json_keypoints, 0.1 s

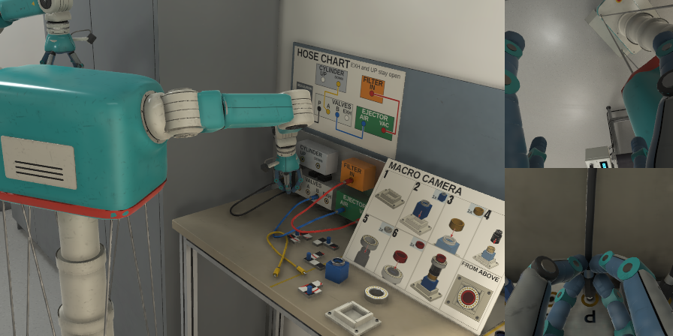R 546 -412 63, 11 -8 -99, 98 19 10, 12, tips 0 -10 124, 10 0 123, 0 15 123, -14 0 123. L 240 179 428, 0 -1 -100, 0 -100 1, 126, tips 0 73 123, 73 0 123, 0 -73 123, -73 0 123. Camera -1181 -843 835, 88 28 -37, 32 -95 3
{"right": {"points": [532.4, -402.3, 182.1, 530.7, -414.9, 61.7, 561.5, -409.0, 64.8], "thumb": [0.0, -10.2, 123.6], "index": [9.7, 0.0, 123.3], "middle": [0.0, 14.7, 123.1], "ring": [-14.4, 0.0, 123.2]}, "left": {"points": [239.1, 179.4, 548.1, 239.6, 105.7, 428.4, 239.5, 251.8, 427.7], "thumb": [0.0, 72.7, 123.1], "index": [72.8, 0.0, 123.1], "middle": [0.0, -72.8, 123.1], "ring": [-72.8, 0.0, 123.1]}}

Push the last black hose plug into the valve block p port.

{"right": {"points": [537.7, -404.7, 182.7, 542.1, -416.6, 62.9, 561.6, -412.9, 64.9], "thumb": [0.0, -0.8, 118.1], "index": [-4.3, 0.0, 115.9], "middle": [0.0, 1.6, 116.7], "ring": [-1.0, 0.0, 116.8]}, "left": {"points": [238.8, 179.3, 547.9, 239.4, 105.7, 428.2, 239.1, 251.8, 427.5]}}
